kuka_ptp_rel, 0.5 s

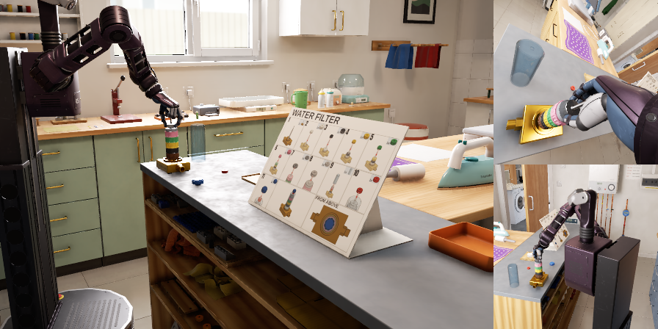R joints 126 30 -136 131 60 -65 119, 452 -107 169, -1 0 -100, 97 -24 -1, 24, tips 13 21 104, 20 58 105, 5 57 105, -8 33 52, -17 33 46. Torso joints 724. Base. Camera 447 -1765 419, 16 96 -24, 99 -17 -1

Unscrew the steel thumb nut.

PTP_REL {A1 -4.61, A2 17.34, A3 4.03, A4 -7.15, A5 16.99, A6 28.78, A7 -76.95}
GRIP(8.6)
SET_thumb({thumb_x -1.2, thumb_y -0.3, thumb_z -0.1})
SET_ring({ring_x 0.2, ring_y 0.3, ring_z -2.9})
SET_little({little_x -0.5, little_y 0.1, little_z -1.5})
